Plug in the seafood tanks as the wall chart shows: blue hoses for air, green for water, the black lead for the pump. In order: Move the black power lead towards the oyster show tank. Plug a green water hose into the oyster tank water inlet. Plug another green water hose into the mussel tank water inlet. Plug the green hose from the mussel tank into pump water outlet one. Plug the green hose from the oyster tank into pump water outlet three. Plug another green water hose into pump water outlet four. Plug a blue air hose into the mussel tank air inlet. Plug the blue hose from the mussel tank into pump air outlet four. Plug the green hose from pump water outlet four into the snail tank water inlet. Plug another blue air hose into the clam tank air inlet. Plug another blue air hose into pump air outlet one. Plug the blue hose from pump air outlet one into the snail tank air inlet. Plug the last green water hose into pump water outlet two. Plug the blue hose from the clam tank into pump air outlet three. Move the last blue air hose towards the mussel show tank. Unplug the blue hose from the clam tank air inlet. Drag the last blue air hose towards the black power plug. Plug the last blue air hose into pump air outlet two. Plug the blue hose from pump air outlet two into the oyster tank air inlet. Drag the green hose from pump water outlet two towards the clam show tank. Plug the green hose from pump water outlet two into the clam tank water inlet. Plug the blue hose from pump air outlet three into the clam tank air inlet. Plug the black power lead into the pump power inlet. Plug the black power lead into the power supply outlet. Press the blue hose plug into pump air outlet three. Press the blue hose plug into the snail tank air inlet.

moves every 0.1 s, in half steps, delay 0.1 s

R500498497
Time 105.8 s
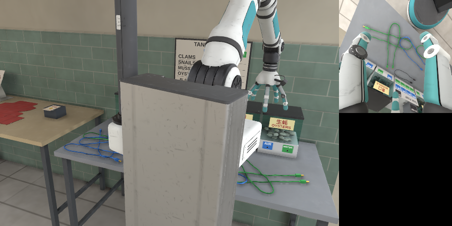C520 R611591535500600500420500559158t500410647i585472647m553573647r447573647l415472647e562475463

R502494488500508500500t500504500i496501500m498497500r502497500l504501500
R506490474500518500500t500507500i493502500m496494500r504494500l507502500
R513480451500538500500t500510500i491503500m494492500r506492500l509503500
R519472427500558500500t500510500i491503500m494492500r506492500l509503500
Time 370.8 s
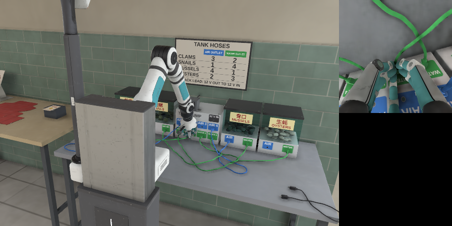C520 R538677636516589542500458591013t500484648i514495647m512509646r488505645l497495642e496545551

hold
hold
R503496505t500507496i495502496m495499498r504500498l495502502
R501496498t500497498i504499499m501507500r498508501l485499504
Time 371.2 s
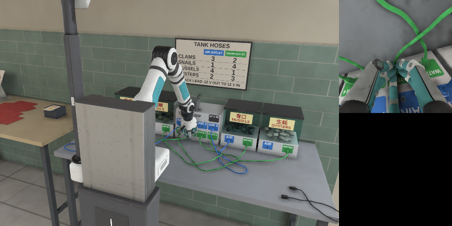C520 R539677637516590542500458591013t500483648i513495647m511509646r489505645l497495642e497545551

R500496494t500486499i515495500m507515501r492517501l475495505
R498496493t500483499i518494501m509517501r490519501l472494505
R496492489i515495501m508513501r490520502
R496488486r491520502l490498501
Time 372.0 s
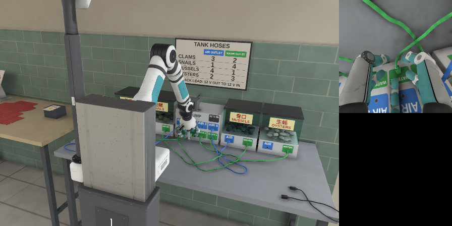C520 R537674633515590540500459591053t500466646i532490647m520528646r478528645l468489647e495542547

R490460484479500506500r499505502
R491468489485500506500r502496501
R495480493492500504500r503491500
Rr503491499
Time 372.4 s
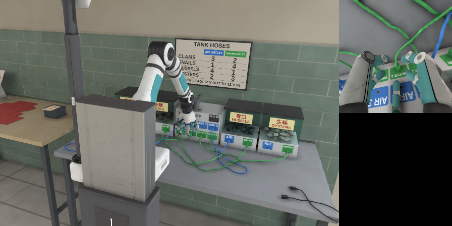C520 R534667630511596528502472596059t500466646i532490647m520528646r477537647l468489647e492539544

hold
hold
hold
R485492487499502502500
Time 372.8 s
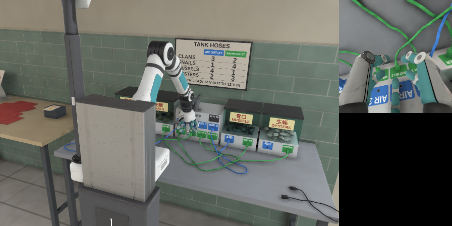C520 R534666629510596526502473596053t500466646i532490647m520528646r480528647l468489647e492539544

R468484476
R444472461497506503500
R422466456495510506500
R405470473492510506500
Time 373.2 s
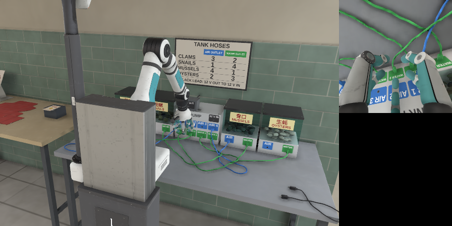C520 R525662623509597524506475597053t500466646i532490647m520528646r480528647l468489647e488535539

R393478497492510506500
R385488521489512507500
R383494537489512507500
R382496545492510506500
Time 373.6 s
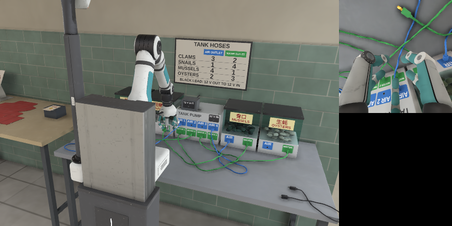C520 R501658625507598517516482597053t500466646i532490647m520528646r480528647l468489647e479532535

R382496545492510506500
R383496543491512508500
R383498543492512506500
R389504545492512506500
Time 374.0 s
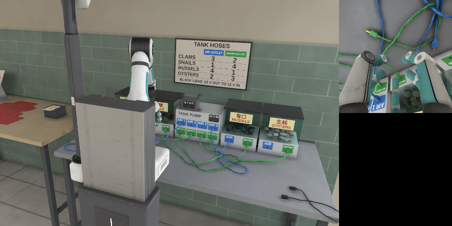C520 R475658635505599510525489596053t500466646i532490647m520528646r480528647l468489647e472536544

R398514547492510506500
R415532552492510506500
R432550553493510505500
R445562553496510505500
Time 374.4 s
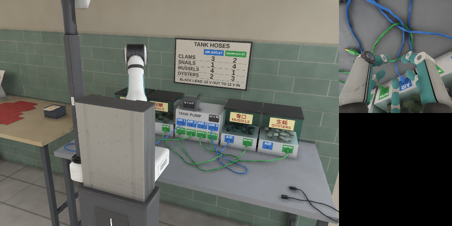C520 R454663646502600503533497594053t500466646i532490647m520528646r480528647l468489647e464544556

R455562551497508503500
R468548538497506503500
R481530523500504503500
R491512511
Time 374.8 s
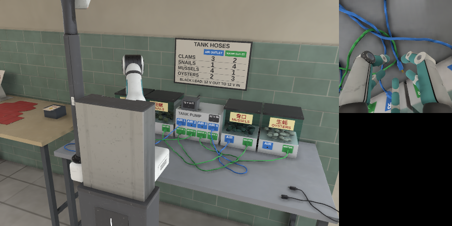C520 R445675656500600499539501592053t500466646i532490647m520528646r480528647l468489647e459558570

hold
hold
hold
R513510506500494500500t500503500i497501500m498497500r502497500l503501500
R524524512500488500500t500505500i495501500m497496500r503496500l504502500
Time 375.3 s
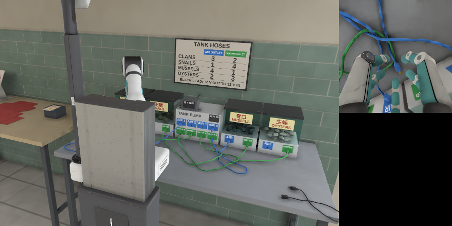C520 R444676657500600500539500592053t500466646i532490647m520528646r480528647l468489647e459559571

R528538513500488500500r503496500
R525540513501490498500t500502500i496501499m498497499r502497499l504501499
R516534506501492498500t500507497i489504495m493491495r507491495l512504495
R506522500t500498500i503500500m501502500r499502500l498499500
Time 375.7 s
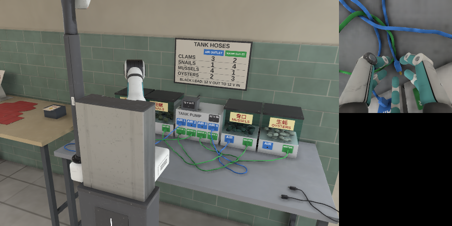C520 R449684660500600500531500595043t500470646i528491647m517524646r483524646l472491647e460565575

R500508494t500495500i506498501m504505501r497505501l494498501
R499500492t500493502m505507503
R495498488r497503501
R492498485i503499501
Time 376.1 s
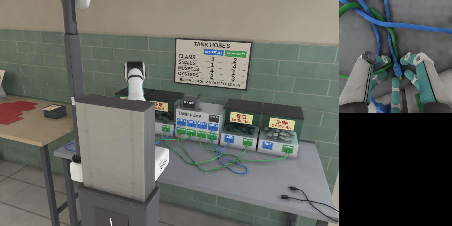C520 R450687660500600500529500596047t500468646i529490646m518526646r482526646l471491646e460566576

R491500482i501500500
R492500485m501500500
R495500488
hold
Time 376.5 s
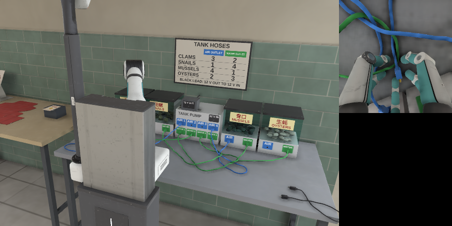C520 R448687657500600501529499596049t500467646i531490646m519527647r481526646l469490646e460564575

Rm501500500
hold
R503500497500502500500
R502500494500510500500l499499500
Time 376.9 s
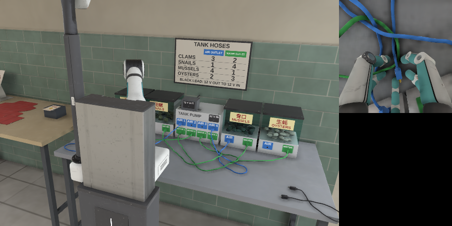C520 R447687656500600500529500596049t500468646i531490646m519527646r480526646l469490646e459564574

R503500490500516500500t500498501l499499501
R502500491
R502500494500504500500l500499501
R501500496
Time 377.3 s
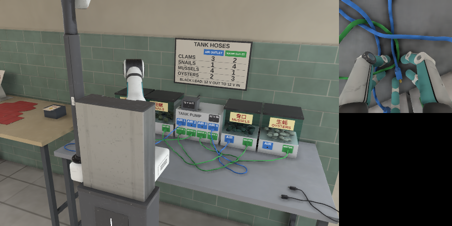C520 R448687656500600500536500593050t500467647i531490646m520527646r480527646l468490647e459563574

Rt500503500i498501500m498498500r502498500l503500500
Rt500507500i494502500m496495500r504495500l507501500
Rt500510500i491503500m494492500r506492500l510502500
Rt500512500i490503500m493491500r507491500l511503500
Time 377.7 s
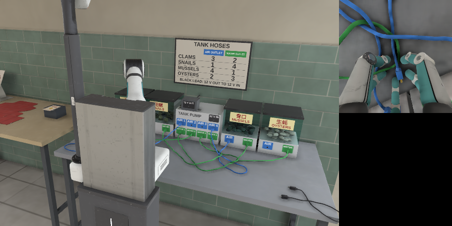C520 R448687655501600500537500593045t500470647i529491646m519525647r482525646l471491647e459563574

Rt500512500i489503500m493491500r507491500l512503500
Rt500511500i488504500m500500499r507490500l512504500
Rt500506499i492503499m501502499r505495499l507502499
Rt500505499i498501498r506494498l508502498
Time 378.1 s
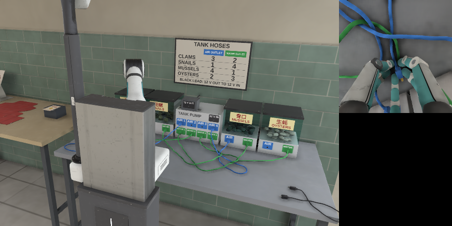C520 R447686655501600500537500593024t500483648i521493648m514517648r487515648l481495648e459563574

Rt500506497i491502495m493493497r506495496l510502495
Rt500511494i482505491m487485493r510489492l518504490
Rt500516490i474507485m483480487r514484486l525506484
Ri475507484m484481486r515485486l525506484
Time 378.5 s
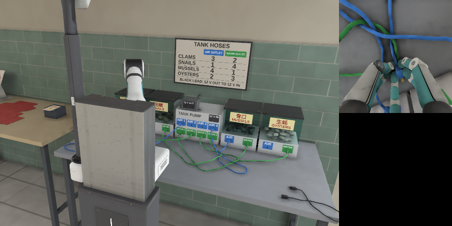C520 R447687655501600500537500593016t500488646i519496647m514517646r490509646l484497647e459563574

Ri476506485
Rr513488489
hold
Rm483486488
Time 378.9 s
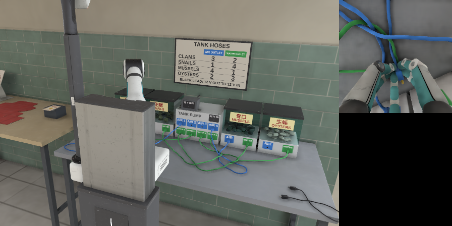C520 R447687655500600500537500593010t500491645i517498646m515512645r492506643l487497646e459563574

hold
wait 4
Rm484485488
Rt500509494i480503489m487488490r510492492l517504489
Rt500496499i494499495m494498496r502503498l503500496
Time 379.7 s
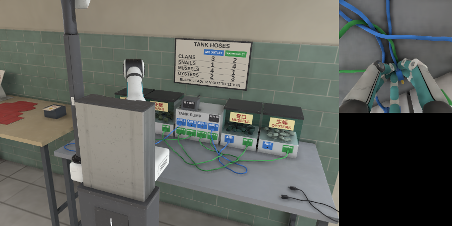C520 R447687655500600500537500593010t500491645i517498646m515512645r492506643l487497646e459563574

Rt500483501i508494499m502509500r493515502l488495500
Rt500480502i512494501m505512502r490519504l484494501
Rt500480503i514493502m505513502r490520504l485494501
Rm502511501
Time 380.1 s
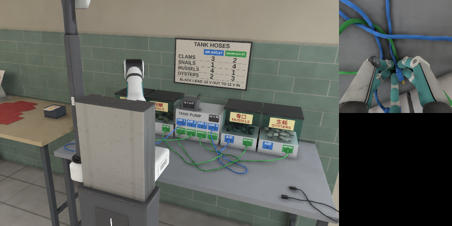C520 R448687655500600500537500593030t500477645i522494645m517518645r486517645l478493645e460563574

Rt500493501i505498501m500509501r498503501l497499501
Ri503499500m499503500r500499500
Rt500501499i498501499m498497499r502497499l503501499
Rt500510496i488504495m493488495r507490495l511504495
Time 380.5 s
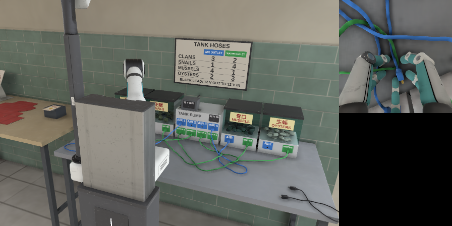C520 R448687655500600500537500593051t500466647i531490647m519528647r481527647l470490647e460563574

Rt500516494i480507491m489482491r512484491l519506491
Rt500516494i480507491m489483491r511484491l518506491
Rt500494503i509497504m505507504r495508504l491497504
Rt500488505i514495506m506513506r493515507l484495507
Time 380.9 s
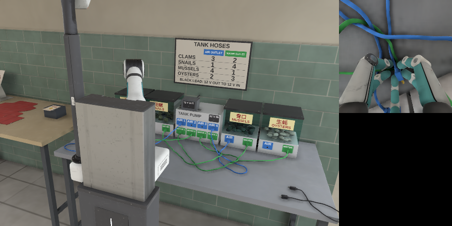C520 R448687655501600500537500593023t500480642i518495641m513515641r487513641l483495641e459563574

R498496496t500487505i518494507m507515506r493517507l482494507
R493498489t500496501i516494506m503506502r497507502l494498502
R489500483i506498502m500500501r500501500
R485500474i500499500m499498499l502500499
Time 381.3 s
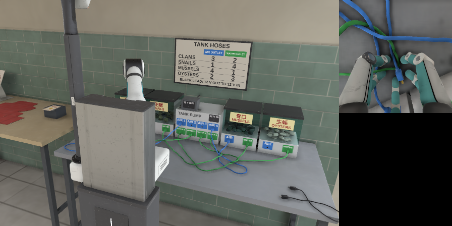C520 R447687655501600500537500593050t500468647i531490647m519528647r481528647l469490647e459563573

R482502469t500501500r501498499
R477502468i499499500
R481500473m500499500r501498500l502498500
R487500478i500499500
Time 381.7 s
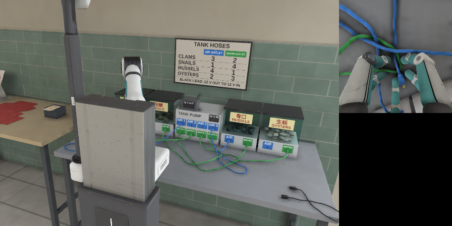C520 R443687649500600501537499593047t500469646i530491647m518526646r481526647l470492646e457560571

R498494490r500499500
R509486505i500498501l501497500
R516478516
R517472520l500498500
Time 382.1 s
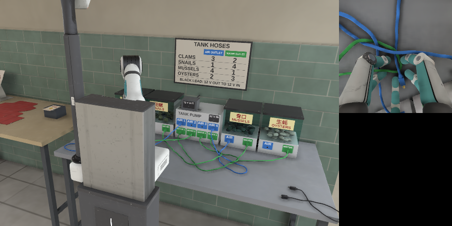C520 R442686648501600500537500593046t500469646i530490647m518525647r482525647l471490646e457558570

R516478516i499501499
Ri499501499
Rl499501500
R500496497
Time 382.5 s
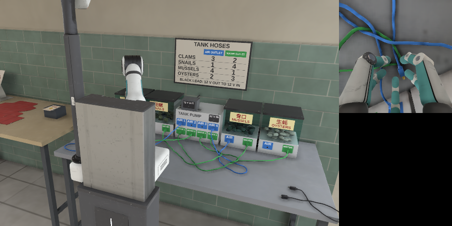C520 R445682651500600500537500593046t500469646i529490647m518525647r482525647l471489646e459558570

hold
R506498508i499501500m499499500r501499500l501501500
R518498523t500505498i493503497m495494497r505494497l507503497
R526504532502498501500t500501500i499500500m499499500r501499500l501501500
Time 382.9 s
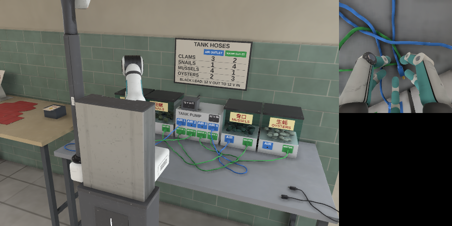C520 R445682651501600500537500593046t500469646i529490646m518525647r482525647l471490646e459559570

R527516533t500503499i496501498m497496498r503496498l504502498
R519520524t500508497i489503495m493491495r507491495l511504495
R508520509t500499501i501500501m500500501r500500501l499500501
R501512498i505499502m503504502r497504502
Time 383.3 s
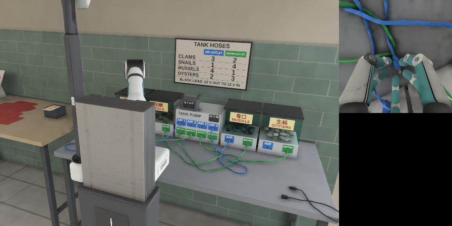C520 R450685659500600500536500593033t500474645i523492644m514519644r486519644l477493644e461564575

R499504492500500500500t500493502i508497503m506507503r494508503l491497503
R496498489t500495501i506497502m505506502r495506502l493498502
R493498486i505498501m503505501r497505501l495498501
R489498483t500497500
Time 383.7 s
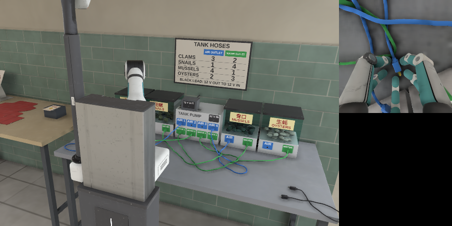C520 R450687658500600500536500593042t500470646i527491646m517523646r483523646l473491646e461565575

R484498476t500497500l498499500
R484498476l498498500
R487500481t500497501r499500500
R493500489
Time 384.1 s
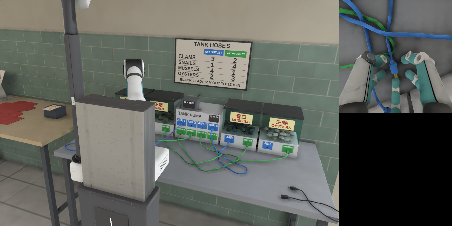C520 R447687654500600500536500593050t500467646i531490647m519527647r481527647l469491646e459562573

hold
hold
R501498496
R497498487500502500500
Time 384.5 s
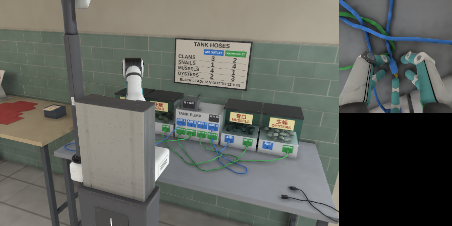C520 R446687653500600501536499593050t500466647i531490647m519527647r481527647l468490646e459562573

R491500479500504500500t500499500m501500499
R484500469500506500500l501500500
R481498463500506500500t500499501m501500500
R483498467500506500500
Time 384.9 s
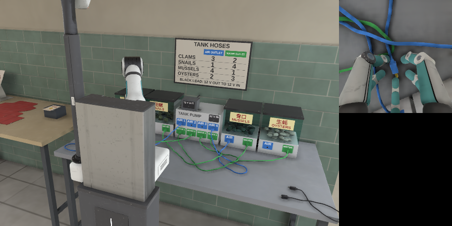C520 R444687649500600500539499592051t500466646i531490646m519527646r480527647l468490646e458560571

R489500475500506500500m500500501
R499500492
R507500504
R512500510
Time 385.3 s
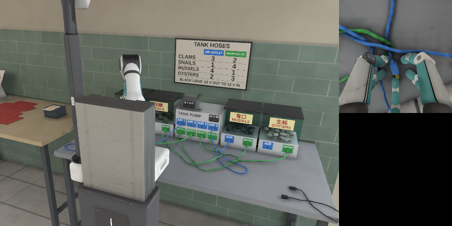C520 R441687645501600501542499591050t500468647i531490646m520527647r480527647l469490646e457557569

R514500512
R510500506502500501500
Rt500501500
Rt500502499
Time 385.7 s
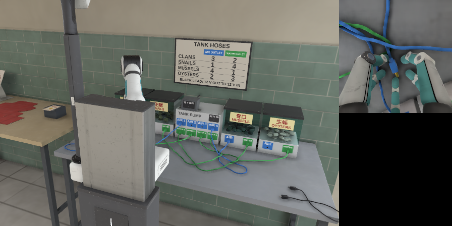C520 R443687647500600500542500591052t500465647i531490646m520527647r480527647l469489646e458558570

R503500500
Rt500502499
Rt500504500i497501500m497497500r502498500l502501500
Rt500507500i494502500m495495500r504495500l506502500
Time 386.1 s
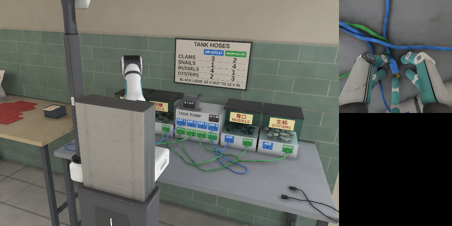C520 R443687647500600500542500591050t500467647i531490646m520526647r480526647l469489646e458558570

Rt500509500i491503500m494492500r506492500l509503500
Rt500511500i490503500m493491500r507491500l510504500
Rt500512500i489503500m493490500r507491500l511504500
Rt500512500i489504500m493490500r507491500l511504500
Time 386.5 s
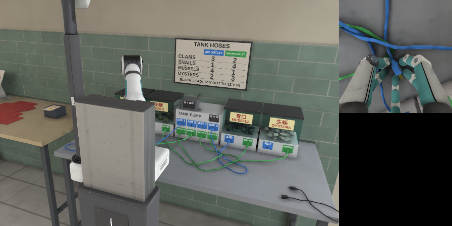C520 R443687647500600500542500591032t500476647i523493647m514519647r486520647l477492647e458558570

Rt500505498i494502498m496494497r503495498l505502498
Rt500514493i483505491m489484490r509488492l514505492
Rt500522488i474507484m484476483r514481486l520507487
Rt500523488i473508484m484475483r515481486l519506488
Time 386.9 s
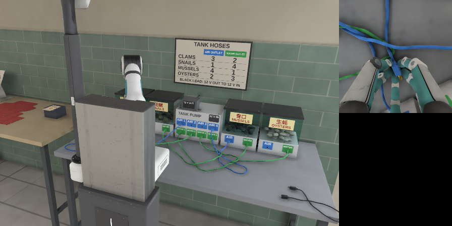C520 R443686647500600500542500591022t500479648i519495648m510518648r490512646l488496644e458558570

Ri474507484
Rl514505491
hold
hold
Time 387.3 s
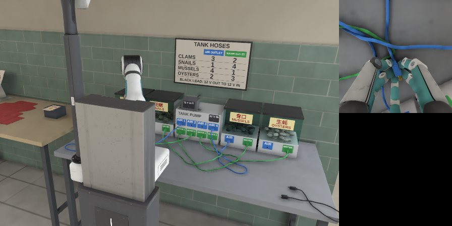C520 R443686647500600500542500591020t500480648i519497647m509517648r490510646l493497642e458558570

R509498508
R517494517
R528492526
R533490533t500518491i480503489m489480488r511488491l508503495
